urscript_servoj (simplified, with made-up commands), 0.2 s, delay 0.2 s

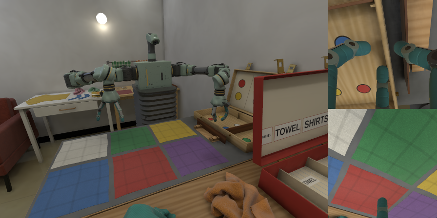R joints 88 68 -78 118 -129 123 97, 406 -357 167, 0 0 -100, 0 100 0, 142, tips 0 -82 147, 71 41 147, -71 41 147. L joints 91 39 -94 87 -123 104 -55, 559 244 102, 1 1 -100, 35 -94 -1, 36, tips 0 26 147, 22 -13 147, -22 -13 146. Torso joints 291. Base. Camera 1243 -359 484, -88 32 -34, 35 93 -3
right: servoj([1.5422, 1.1951, -1.3642, 2.0576, -2.2442, 2.1520, 1.6913])
right: rq_move(0)
right: set_thumb([0.000, -0.082, 0.147])
right: set_index([0.071, 0.041, 0.147])
right: set_middle([-0.071, 0.041, 0.147])
left: servoj([1.5845, 0.6869, -1.6422, 1.5153, -2.1526, 1.8223, -0.9594])
left: rq_move(191)
left: set_thumb([0.000, 0.026, 0.147])
left: set_index([0.022, -0.013, 0.147])
left: set_middle([-0.022, -0.013, 0.146])
set_torso([0.291])
set_base([0.000, 0.000, 0.0000])

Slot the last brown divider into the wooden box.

right: servoj([1.5459, 1.1949, -1.3643, 2.0568, -2.2438, 2.1557, 1.6890])
left: servoj([1.5746, 0.6503, -1.6422, 1.5674, -2.1391, 1.8111, -1.1503])
left: rq_move(192)
left: set_middle([-0.023, -0.013, 0.146])
set_torso([0.290])
